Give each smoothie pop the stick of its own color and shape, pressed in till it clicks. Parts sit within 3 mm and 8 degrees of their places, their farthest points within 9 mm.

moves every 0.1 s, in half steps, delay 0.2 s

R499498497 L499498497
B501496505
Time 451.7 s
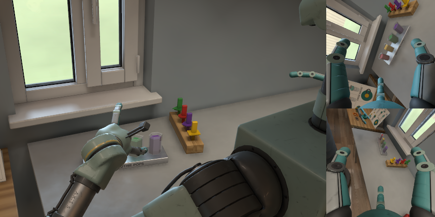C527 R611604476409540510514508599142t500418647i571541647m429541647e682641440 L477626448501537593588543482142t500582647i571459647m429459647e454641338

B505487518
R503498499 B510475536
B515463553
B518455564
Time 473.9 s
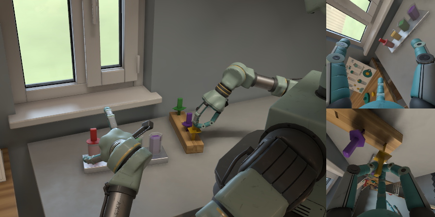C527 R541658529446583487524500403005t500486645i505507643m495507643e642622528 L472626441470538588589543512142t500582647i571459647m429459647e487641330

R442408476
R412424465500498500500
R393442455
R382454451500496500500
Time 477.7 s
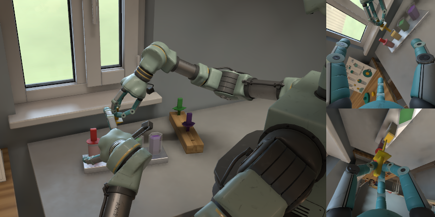C527 R468636500447583485529501404005t500485645i505506643m495506643e565612516 L472626441470538588589543512142t500582647i571459647m429459647e487641330

R502548499492502497500t500540466
R500562500492502497500
R502568499
R503568500
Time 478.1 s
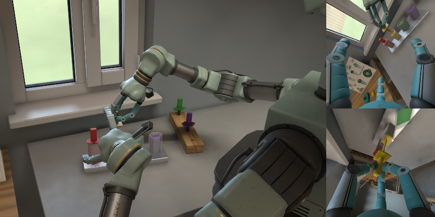C527 R468641500449584482528496404005t500485645i505506643m495506643e565614515 L472626441470538588589543512142t500582647i571459647m429459647e487641330

R504558499
R504554499
R503558500t500537472i465477458m535477458
R500552500
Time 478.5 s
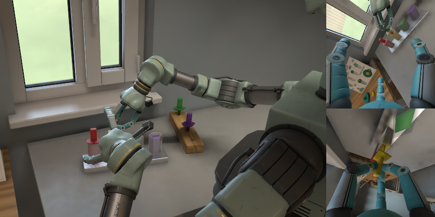C527 R468650500448583481528495404005t500485645i505505643m494506643e566619514 L472625441470537588589543512142t500582647i571459647m429459647e487641330

R502548499
R503542497
R503536497
R502534499i466476459
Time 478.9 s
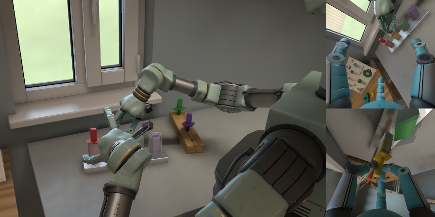C527 R468655500448583481528495404005t500485645i504506643m495507643e567623512 L472625441470537588589543512142t500582647i571459647m429459647e487641330

R502522499
R503510497
R504500499t500536473
R504492499
